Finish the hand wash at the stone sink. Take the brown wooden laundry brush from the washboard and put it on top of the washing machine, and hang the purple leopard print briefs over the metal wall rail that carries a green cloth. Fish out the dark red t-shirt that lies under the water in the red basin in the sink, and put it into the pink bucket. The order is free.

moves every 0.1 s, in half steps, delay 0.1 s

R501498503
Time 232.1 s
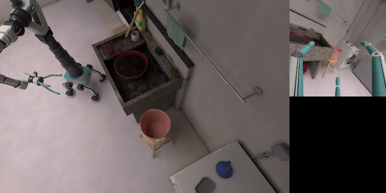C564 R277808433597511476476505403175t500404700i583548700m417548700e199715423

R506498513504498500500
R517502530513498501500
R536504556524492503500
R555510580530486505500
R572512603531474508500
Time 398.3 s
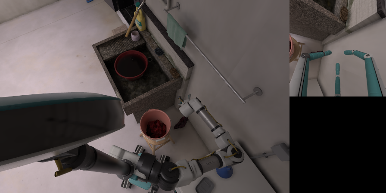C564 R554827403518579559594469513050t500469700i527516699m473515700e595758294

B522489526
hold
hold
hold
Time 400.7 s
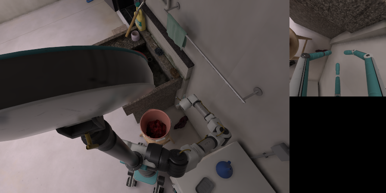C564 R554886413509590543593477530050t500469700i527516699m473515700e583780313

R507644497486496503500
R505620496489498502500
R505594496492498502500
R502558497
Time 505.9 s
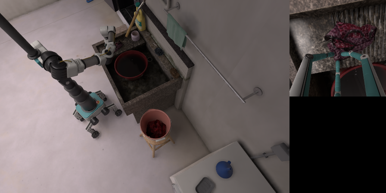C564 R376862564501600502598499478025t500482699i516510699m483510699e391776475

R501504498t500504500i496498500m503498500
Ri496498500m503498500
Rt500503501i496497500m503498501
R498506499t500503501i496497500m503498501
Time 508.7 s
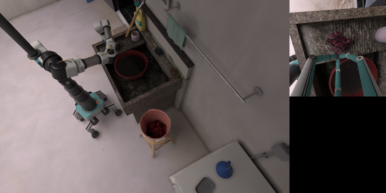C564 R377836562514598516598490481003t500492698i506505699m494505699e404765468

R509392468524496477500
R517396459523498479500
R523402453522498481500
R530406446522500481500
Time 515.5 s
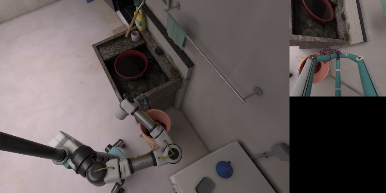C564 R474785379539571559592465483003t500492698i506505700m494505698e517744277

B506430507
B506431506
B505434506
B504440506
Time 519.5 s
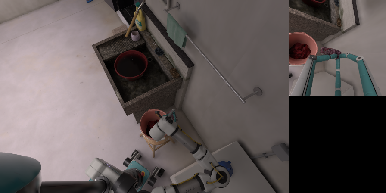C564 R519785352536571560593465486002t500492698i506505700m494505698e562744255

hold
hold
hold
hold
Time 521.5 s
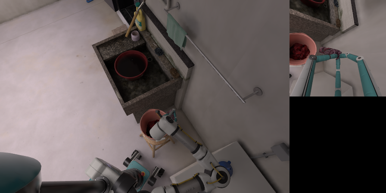C564 R521780354537569561592464485002t500492698i506505700m494505698e562741255

R551374558515504491500
R552366559516504489500
R552358559519506489500
R549356560518506487500
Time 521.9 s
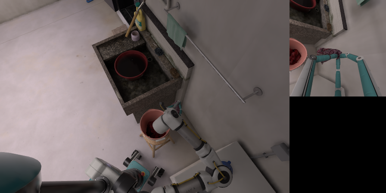C564 R530760364542562566590461480002t500492698i506505700m494505698e562733257

R546354558518504487500
R543352556516504489500
R540350552516504489500
R535346549516504489500
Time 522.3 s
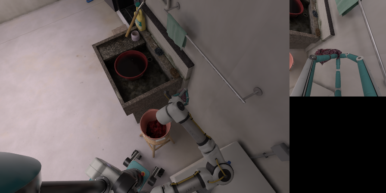C564 R539736374548554570587458473002t500493698i506505700m494505698e560723261

R531346548516504489500
R526344545516504489500
R522342540514504490500
R517340537514504490500
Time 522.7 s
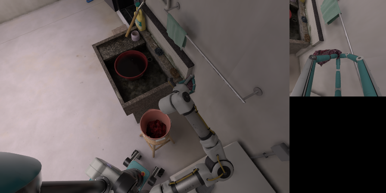C564 R545711382552545573584455468002t500493698i506505700m494505698e556712266

R512338534513504491500
R508336531513504491500
R508336531513502491500
R510340533513502491500
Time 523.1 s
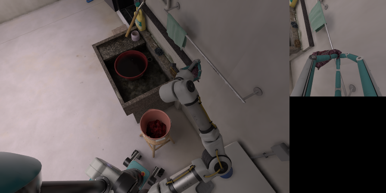C564 R548685388555538574581454463002t500493698i506505700m494505698e549699271

R522358536511502490500
R536380540511502490500
R551412542510502492500
R563440543509502494500
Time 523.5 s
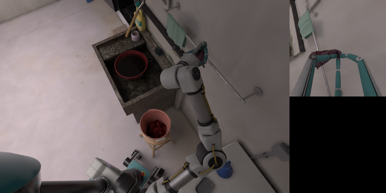C564 R552662394558531575578453460002t500493698i506505700m494505698e542690275

R573464542
R576482541505500496500
R577494542505500496500e496516517
R579500543505500496500e495520518
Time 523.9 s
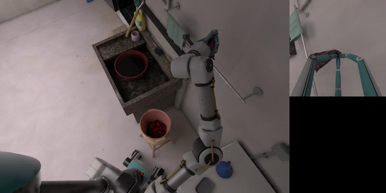C564 R565656401559528576577452458002t500493698i506505700m494505698e540689278

R579506543505500496500e494520520
R577512540505500496500e495520518
R562532533505500496500
R544552524505500496500
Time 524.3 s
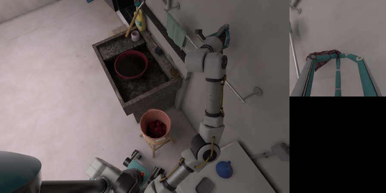C564 R578657408559525576576452457002t500493698i506505700m494505698e539692281

R523570512
R507580504504500498500
R497584498504500498500
R492588497
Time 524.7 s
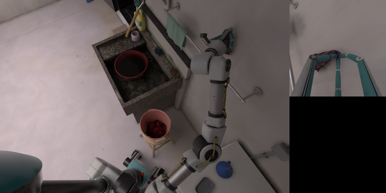C564 R583668411560523577576452456002t500493698i506505700m494505698e545701279

R492588497
R492586497501500498500
R492574497
R492560497501500498500
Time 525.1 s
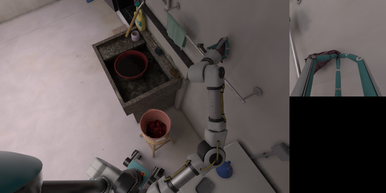C564 R583683411560521577575452455002t500493698i506505700m494505698e550709275

R492536497
R494516498
hold
hold
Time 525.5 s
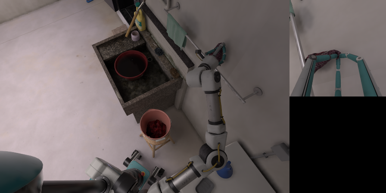C564 R582689410560521577575451455002t500493698i506505700m494505698e551712274

hold
hold
hold
hold
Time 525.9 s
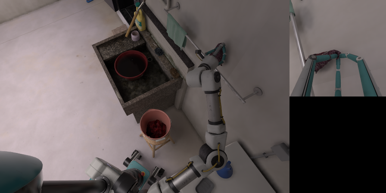C564 R582689410560521577575451455002t500493698i506505700m494505698e551712274

hold
hold
hold
hold
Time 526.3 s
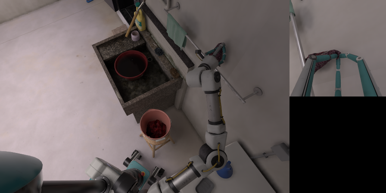C564 R582689410560521577575451455002t500493698i506505700m494505698e551712274

hold
hold
hold
hold
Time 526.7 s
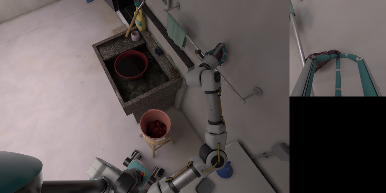C564 R582689410560521577575451455002t500493698i506505700m494505698e551712274

hold
hold
hold
hold
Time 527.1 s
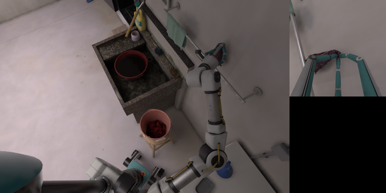C564 R582689410560521577575451455002t500493698i506505700m494505698e551712274

hold
hold
hold
hold
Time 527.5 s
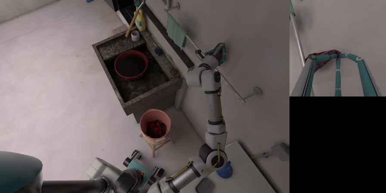C564 R582689410560521577575451455002t500493698i506505700m494505698e551712274

hold
hold
hold
hold
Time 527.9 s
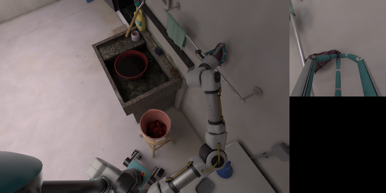C564 R582689410560521577575451455002t500493698i506505700m494505698e551712274

hold
hold
hold
hold
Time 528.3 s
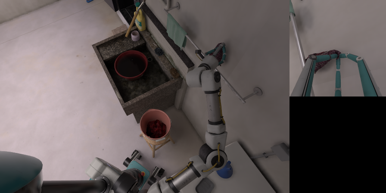C564 R582689410560521577575451455002t500493698i506505700m494505698e551712274

hold
R483500494
R470504488499500502500
R460506481496500502500
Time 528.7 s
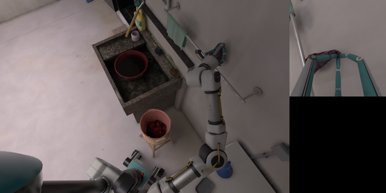C564 R581690410560521577575451455002t500493698i506505700m494505698e552712274

R456506479
R455506478496500502500
R454506480496500502500
R454506480495498504500
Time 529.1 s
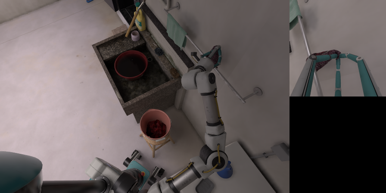C564 R575691407560523577576452456002t500493698i506505700m494505698e552712273

R454508480
R456508479496498502500
R457510478e507512493
R456512479497498501500
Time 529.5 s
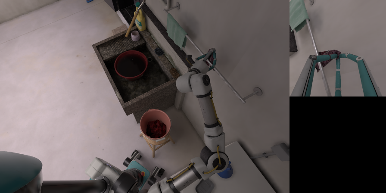C564 R568693404559526577577452458002t500493698i506505700m494505698e553712272

R456514479
R458518480499498502500
R461520480499498502500
R462524481
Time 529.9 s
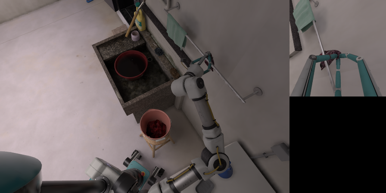C564 R562696401558527577577452459002t500493698i506505700m494505698e554714271

R464528482497498501500
R468530484497498501500
R469534485497498501500
R471536486497498501500
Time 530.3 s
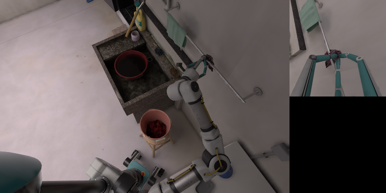C564 R557701398557528577578452460002t500493698i506505700m494505698e555715269

R474536488499496502500
R476538489
R480540490499498502500
R482542491497498501500
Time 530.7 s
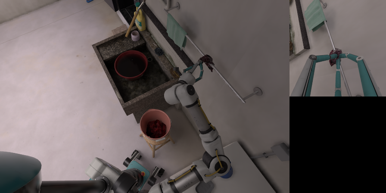C564 R553708396555529578579452462002t500493698i506505700m494505698e556719268

R485542493497498501500
R489542495
R492544497500498500500
R497546498
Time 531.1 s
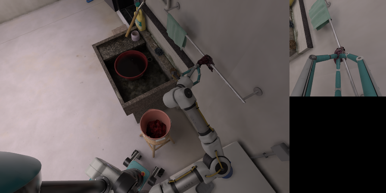C564 R551715395554530578580452463002t500493698i506505700m494505698e557722267

R498544499503496499500
R502544501504496498500
R505544503505496496500
R508544505505498496500
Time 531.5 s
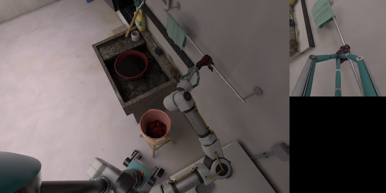C564 R552722395553529580580452464002t500493698i506505700m494505698e559727264

R513542509505498496500
R518540509505498496500
R520538510505496496500
R521534511505498496500
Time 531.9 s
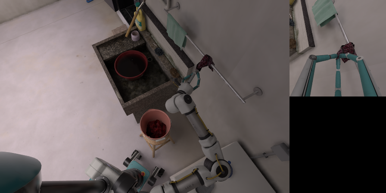C564 R555730397553526581580452463002t500493698i506505700m494505698e560731262

R525534513505498496500
R528530516507498497500
R530528517507498497500
R529522514505498496500
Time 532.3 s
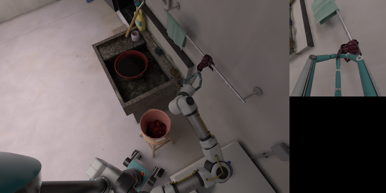C564 R559735399552522582579451463002t500493698i506505700m494505698e561736260

R523518512505498496500
R513512509
R507506504
hold
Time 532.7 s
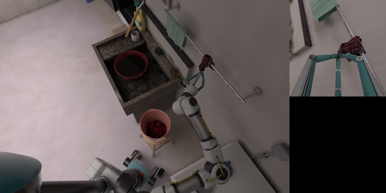C564 R563738401552519583579451462002t500493698i506505700m494505698e561738259

hold
hold
R496496500
hold
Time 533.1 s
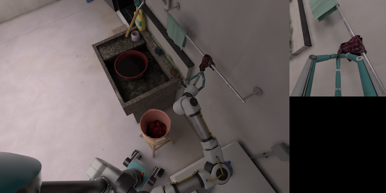C564 R564738401552519583579451462002t500493698i506505700m494505698e561738259

hold
R494494498
hold
hold
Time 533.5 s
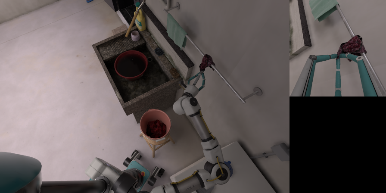C564 R564738401552519583579451462002t500493698i506505700m494505698e561738259

hold
hold
R497498501
hold
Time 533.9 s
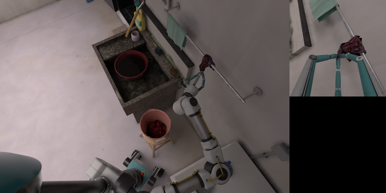C564 R564738401552519583579451462002t500493698i506505700m494505698e561738259

R497496501
R497492501
R497486501
R497484501
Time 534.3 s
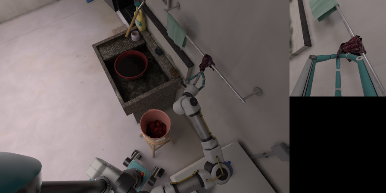C564 R564738401552519583579451462002t500493698i506505700m494505698e561737260

R499484502
R499486502
R497488501
hold
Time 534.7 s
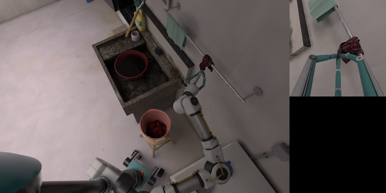C564 R564735402552519583579451462002t500493698i506505700m494505698e561736260

hold
hold
hold
hold
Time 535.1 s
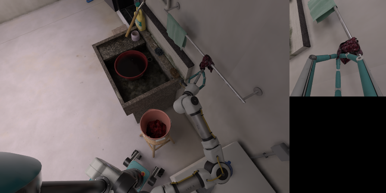C564 R564735402552519583579451462002t500493698i506505700m494505698e561736260

hold
R498498499
hold
hold
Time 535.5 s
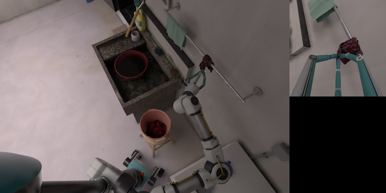C564 R564735402552519583579451462002t500493698i506505700m494505698e561736260

hold
hold
hold
hold
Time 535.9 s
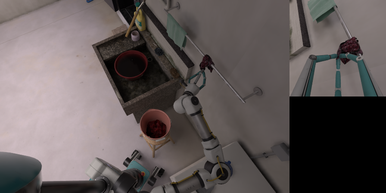C564 R564735402552519583579451462002t500493698i506505700m494505698e561736260

hold
hold
R496504500
R494510498
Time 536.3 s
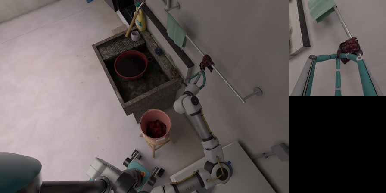C564 R564735402552519583579451462002t500493698i506505700m494505698e561736260

R494516498
R494516498
R495516497
R495516497
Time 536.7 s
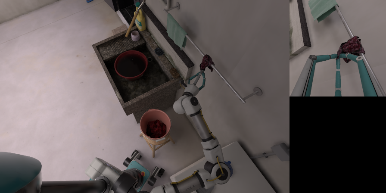C564 R564738401552519583579451462002t500493698i506505700m494505698e561738259

R495514497
R494514498
hold
R496504500
